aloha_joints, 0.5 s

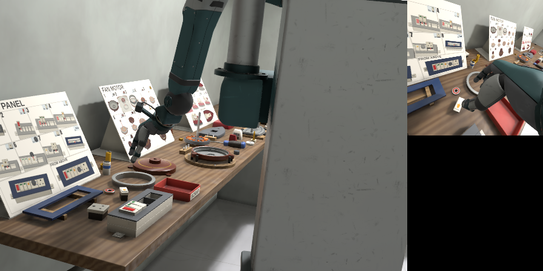R joints -47 65 101 -29 37, 443 454 134, -13 39 -91, 95 31 0, 36, tips 15 12 124, 15 82 126, 6 43 74. Torso joints 860. Base. Camera -851 176 504, 97 6 -22, 8 -99 10
[-0.815, 1.136, 1.757, -0.508, 0.641, 0.37, 0.015, 0.012, 0.124, 0.015, 0.082, 0.126, 0.006, 0.043, 0.074, 0.860, 0.000, 0.000, 0.000]

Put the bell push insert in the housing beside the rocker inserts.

[-0.819, 1.134, 1.759, -0.507, 0.643, 0.38, 0.015, 0.012, 0.124, 0.015, 0.082, 0.126, 0.006, 0.043, 0.074, 0.860, -0.011, 0.000, -0.017]
